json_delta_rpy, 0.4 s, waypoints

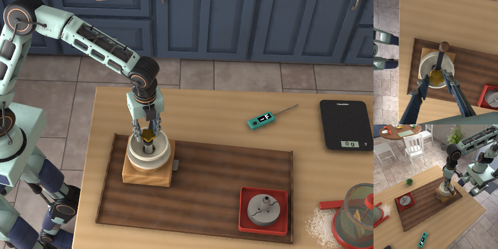R 485 103 1114, 0 0 -100, 82 58 0, 42. Camera 828 -855 2551, -13 57 -81, 97 25 2

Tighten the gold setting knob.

{"arm": {"position": {"x": 0.7, "y": -0.1, "z": -0.1}, "rotation": {"roll": -0.3, "pitch": -0.4, "yaw": -49.7}, "grip": 0.24}}
